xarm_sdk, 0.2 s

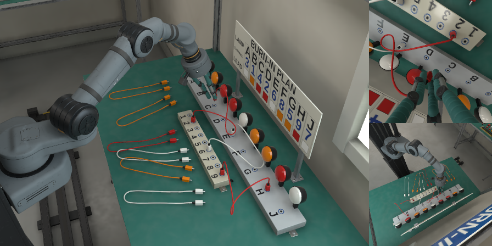R 775 -63 950, 31 -21 -93, -68 63 -38, 17. Base. Camera -146 -888 1945, 50 54 -68, 72 -69 -2
arm.set_servo_cartesian([774.5, -62.8, 949.8, -157.9, 3.0, -131.7])
arm.set_gripper_position(111)
base.move(0.0, 0.0, 0.0)

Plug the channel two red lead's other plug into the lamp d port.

arm.set_servo_cartesian([784.1, -88.6, 898.5, -154.5, 1.4, -129.4])
arm.set_gripper_position(53)
